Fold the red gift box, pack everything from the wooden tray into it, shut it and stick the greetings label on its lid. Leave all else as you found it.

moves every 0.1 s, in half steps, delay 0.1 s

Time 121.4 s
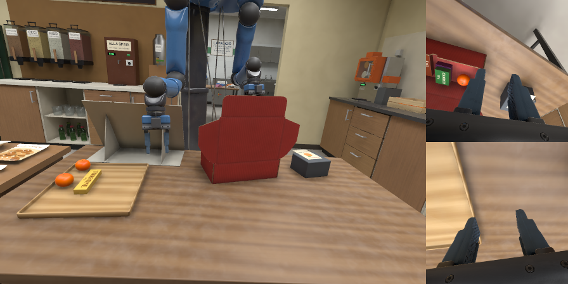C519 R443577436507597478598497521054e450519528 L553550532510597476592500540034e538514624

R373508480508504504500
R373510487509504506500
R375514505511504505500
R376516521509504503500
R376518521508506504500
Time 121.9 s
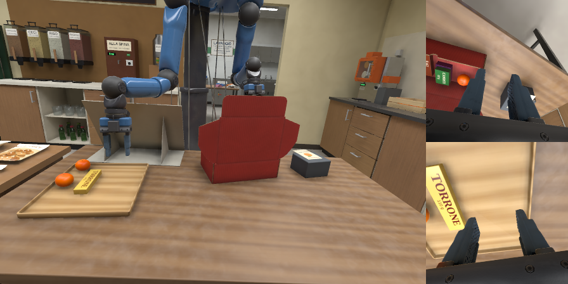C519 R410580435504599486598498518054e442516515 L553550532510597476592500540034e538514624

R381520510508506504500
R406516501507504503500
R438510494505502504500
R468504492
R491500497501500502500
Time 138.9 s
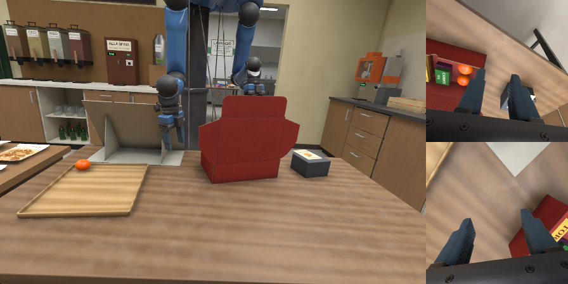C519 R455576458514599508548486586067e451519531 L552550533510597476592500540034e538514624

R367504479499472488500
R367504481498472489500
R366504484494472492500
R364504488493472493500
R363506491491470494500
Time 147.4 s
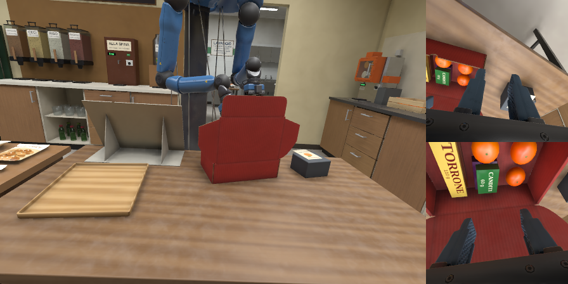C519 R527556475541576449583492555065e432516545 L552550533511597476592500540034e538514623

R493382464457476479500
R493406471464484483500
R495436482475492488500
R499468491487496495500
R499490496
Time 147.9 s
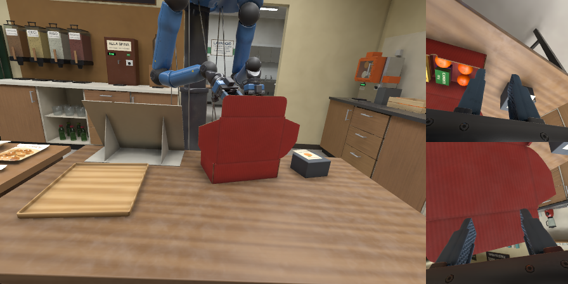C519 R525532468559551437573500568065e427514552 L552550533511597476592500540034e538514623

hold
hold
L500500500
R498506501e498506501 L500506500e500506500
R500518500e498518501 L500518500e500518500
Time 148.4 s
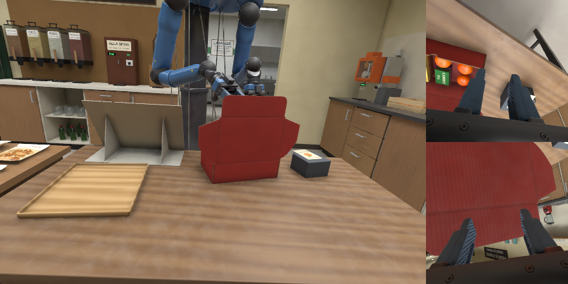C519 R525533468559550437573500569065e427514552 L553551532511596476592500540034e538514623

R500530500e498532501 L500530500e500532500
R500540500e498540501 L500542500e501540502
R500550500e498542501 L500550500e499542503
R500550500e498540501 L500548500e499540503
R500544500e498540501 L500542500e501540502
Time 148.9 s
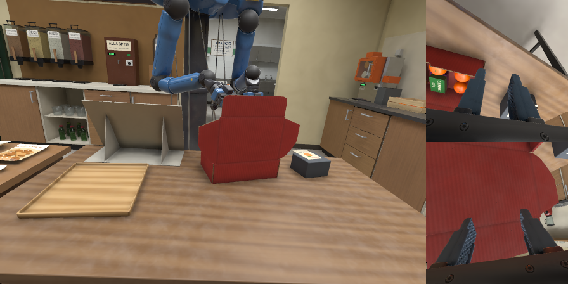C519 R525544467559550437573500569065e427524552 L553562532511597476592500540034e538524624

R500540500e498540501 L500540500e500540500
R500540500e500540500 L500540500e500540500
R500538500e500540500 L500536500e500540500
R500538500e500540500 L500536500e500540500
R500538500e498540501 L500538500e500540500
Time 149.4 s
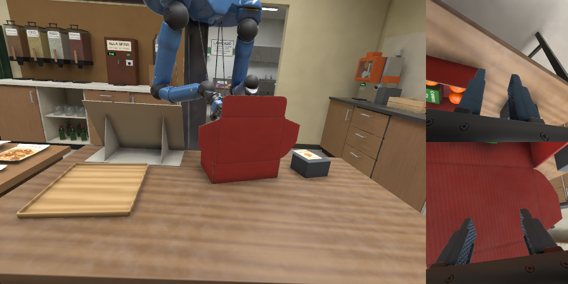C519 R525554467559550437573500569065e427533552 L553572533511597476592500540034e537533624

R500540500e498540501 L500542500e500540500
R500538500e498540501 L500540500e500540500
R500538500e500540500 L500536500e500540500
R500538500e498540501 L500538500e500540500
R500538500e498540501 L500538500e500540500
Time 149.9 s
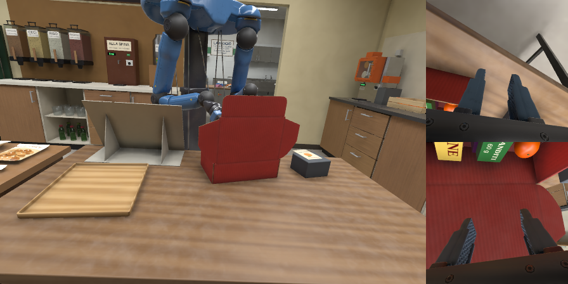C519 R525565467559550437573500569065e427544552 L553583533511597476592500540034e537544624

R500532500e500540500 L500532500e501542497
R500520500e500532500 L500518500e501534497
L500506500
hold
hold
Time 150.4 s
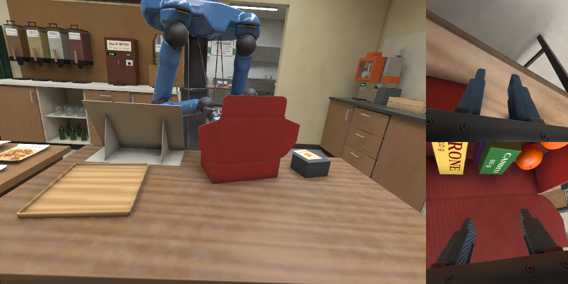C519 R525571467559550437573500569065e427553552 L553589532511596476592500540034e538552623

hold
L502454489483476518500
L507410471470452537500
L526408439468450538500
L546428407473458535532
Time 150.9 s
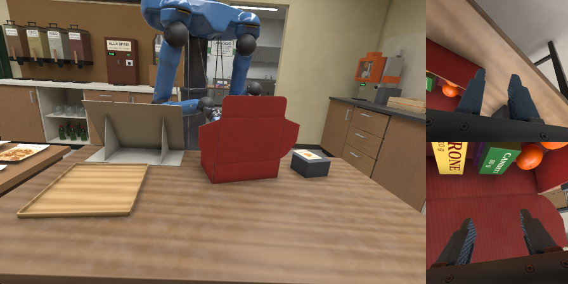C519 R525571468559550437573500569065e427552552 L555574526500592461576526560034e533554618

L555436388475466534500
L554436387477470535500
L542422394476468543500
L531406402475468553500
R499498503 L525398408484474562500
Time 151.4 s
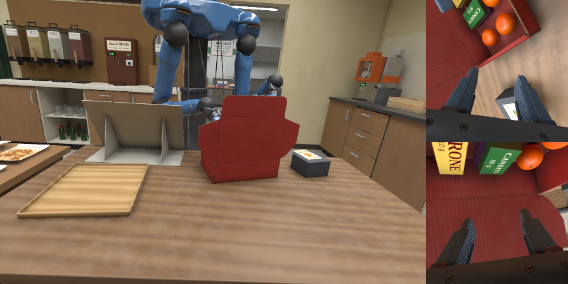C519 R525571467559550437573500569065e427552552 L567554496481577439536563568066e545557586

L520398412493484568500
L508398412502494571500
L498400415510500573500
L498418415522506572500
L503440418529510568500
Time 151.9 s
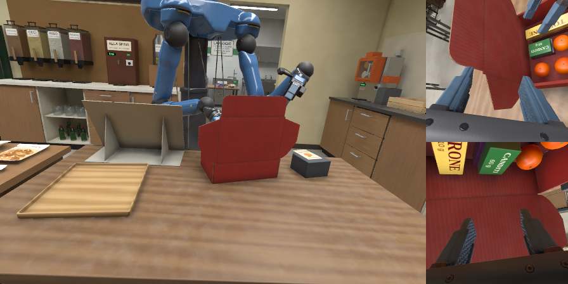C519 R525571467559550437573500568065e427552552 L570528472440555442487565575066e568545557

L505466439527508551500
L504490463520504533500
L502500484510502515500
L501500497503500505500
hold
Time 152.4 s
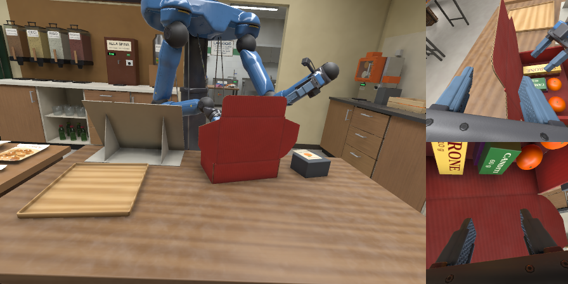C519 R525571467559550437573500569065e427552552 L571523463424544453475547585066e575537547

hold
hold
hold
L500502500
hold
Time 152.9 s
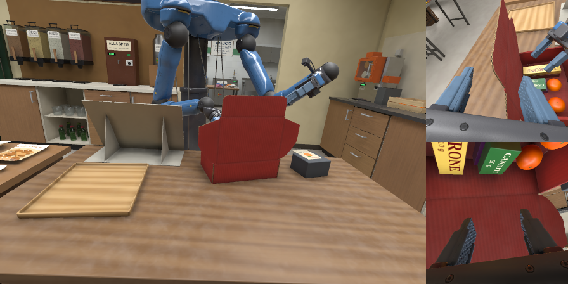C519 R525571467559550437573500569065e427552552 L571523463424544452474547585066e575537547

hold
hold
L482510488
L462522475500500500470
L452526472
L455526473
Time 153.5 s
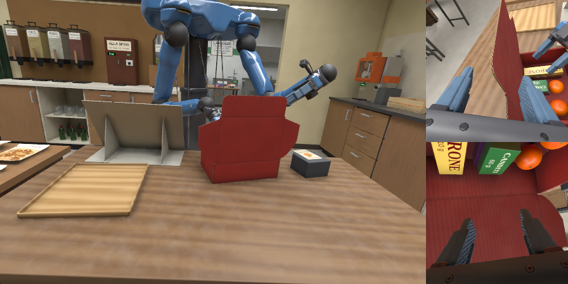C519 R525571468559550437573500569065e427552552 L567526460424544453474547585066e572538546

L467518479
L478512488500500500460
L488506503500500500466
L492504517500500500466
L492504527
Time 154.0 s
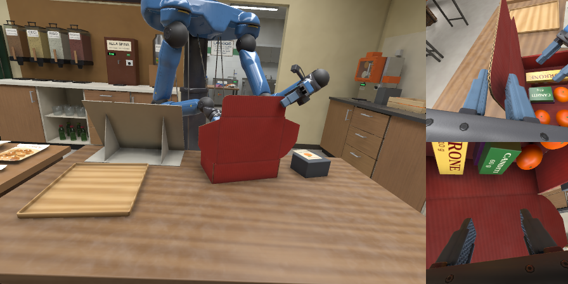C519 R525571468559550437573500569065e427552552 L558530457424544453475546585016e568540547

L491504530493500497500
L493508529473500492500
L493512526451500485500
L495518521436500480500
L496524512427500477500
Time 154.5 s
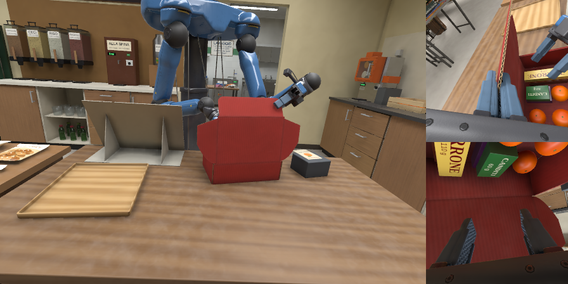C519 R525571467559550437573500569065e427552552 L557532464426539446477562575007e563547556

L497528507424500477500
L497530502424498477500
L499532498426498475500
L501534494426498475500
L502534489427498477500
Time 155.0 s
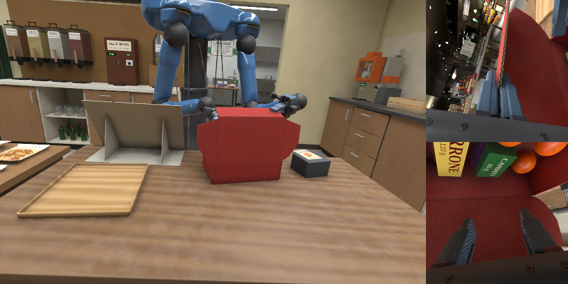C519 R525571468559550437573500569065e427552552 L556539466431508428495599515007e554554573

L503534486429498478500
L503532483432498478500
L503528483442500481500
L501510497488500496500
L496494512537500509515
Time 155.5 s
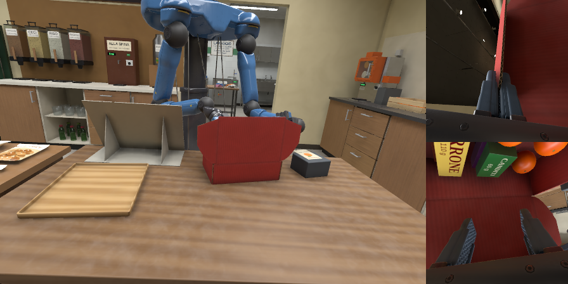C519 R525571468559550437573500568065e427552552 L557546463430473434514586450007e556553570

L493482519564500517500
L492476520575500522521
L494474516577500525500
L497470509577500525518
L510472515567500520500
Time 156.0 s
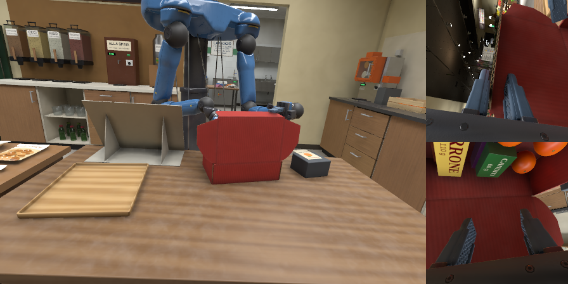C519 R525571468559550437573500569065e427552552 L555541467431502427499600504028e553555576

L530472526548500514500
L543476539527500508500
L546482544
L532490534
hold
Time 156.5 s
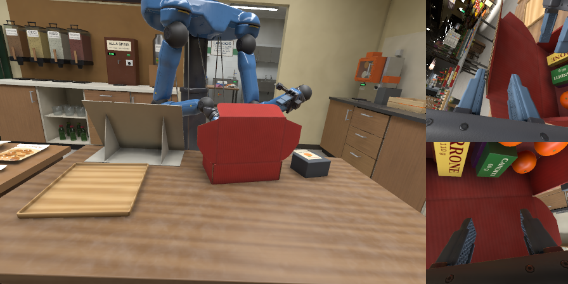C519 R525571468559550437573500569065e427552552 L563534475430522431488590541034e558554572

hold
hold
hold
hold
L501498502
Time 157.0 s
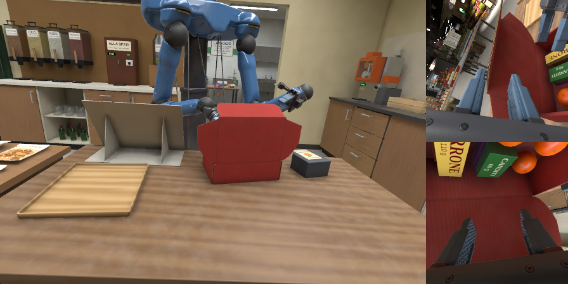C519 R525571467559550437573500569065e427552552 L565534477430521432488591541034e558553573

L501498502
hold
hold
B499501499
B494504495
B486509488
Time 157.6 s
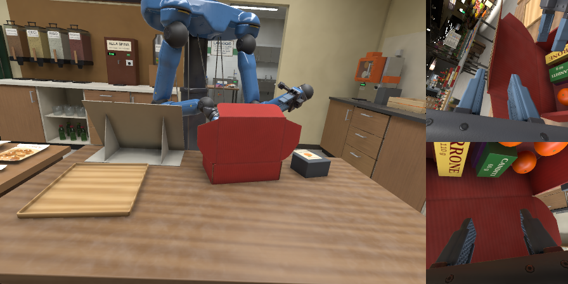C519 R525571468559550437573500568065e427552554 L565534477430521432488591541034e558553574

B477514480
B469518472
B462522466
L499496506 B457526461
B455528458
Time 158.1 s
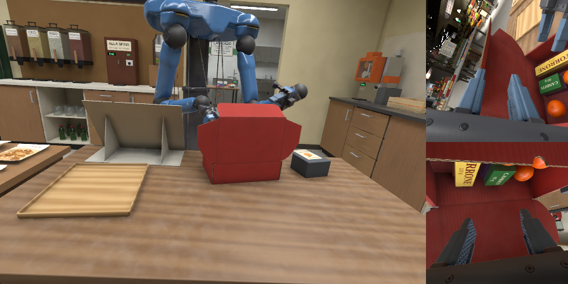C519 R515571480553551432578500562065e424552573 L555534486425521438492591541034e557553583

B453529457
B452530456
B454529457
B457527460
B461524465
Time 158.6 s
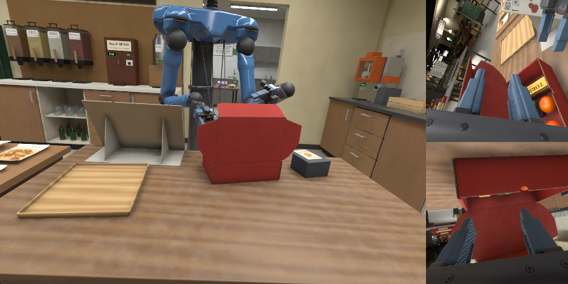C519 R497571510540550424588500547065e425552621 L538533509415521452499591542034e557553604

B468519471
R499502496500500500500 B475515477
B483510484
B492505492
hold
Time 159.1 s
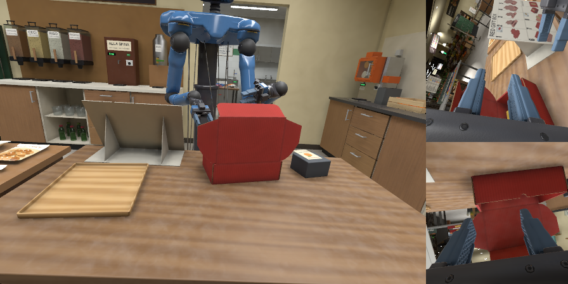C519 R490570526533550420592501539065e428552639 L532533521411521460503591542034e559553613

hold
hold
hold
hold
R496482455505496504500 L528508481488500482500
